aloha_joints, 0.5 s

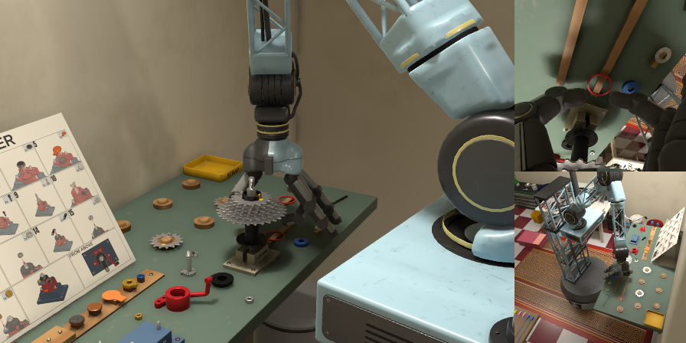R joints -5 38 -29 123 37 33 97, 546 -166 35, -6 4 -100, -86 -51 3, 30, tips 0 -31 156, 30 117 164, 0 22 157, -30 113 167. Torso joints 510. Camera -206 791 618, 60 -72 -36, -77 -64 0
[-0.089, 0.672, -0.514, 2.145, 0.649, 0.568, 1.689, 0.19, 0.000, -0.031, 0.156, 0.030, 0.117, 0.164, 0.000, 0.022, 0.157, -0.030, 0.113, 0.167, 0.510]

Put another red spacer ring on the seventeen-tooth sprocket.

[-0.063, 0.706, -0.481, 2.143, 0.681, 0.533, 1.663, 0.27, 0.000, -0.034, 0.158, 0.030, 0.125, 0.157, 0.000, 0.031, 0.160, -0.030, 0.126, 0.156, 0.510]
